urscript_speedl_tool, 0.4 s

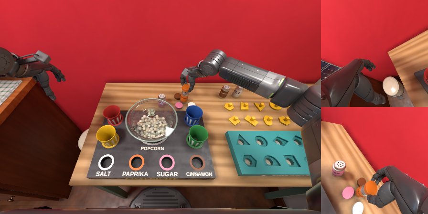R 135 479 513, 0 100 -1, -40 1 92, 34, tips 15 18 124, 24 69 126, 6 66 125, -11 43 56, -22 42 51. L -399 365 384, 0 100 0, 17 0 -99, 86, tips 15 3 125, 24 -98 125, 6 -97 125, -10 -40 66, -21 -39 59. Base. Head 0 52. Camera 1473, 0 79 62, 100 0 0

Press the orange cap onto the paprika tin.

speedl(in_tool([-0.002, 0.000, 0.033, 0.00, 0.00, 0.00]), a=5) # right
rq_move(204) # right
set_thumb([0.000, 0.000, 0.000]) # right
set_index([0.000, 0.000, 0.000]) # right
set_middle([0.000, 0.000, 0.000]) # right
set_ring([0.000, 0.000, 0.000]) # right
set_little([0.000, 0.000, 0.000]) # right
speedl(in_tool([0.000, 0.000, 0.000, 0.00, 0.00, 0.00]), a=5) # left
rq_move(28) # left
set_thumb([0.000, 0.000, 0.000]) # left
set_index([0.000, 0.000, 0.000]) # left
set_middle([0.000, 0.000, 0.000]) # left
set_ring([0.000, 0.000, 0.000]) # left
set_little([0.000, 0.000, 0.000]) # left
set_base([0.000, 0.000, 0.000])
set_head([0.00, 0.00])
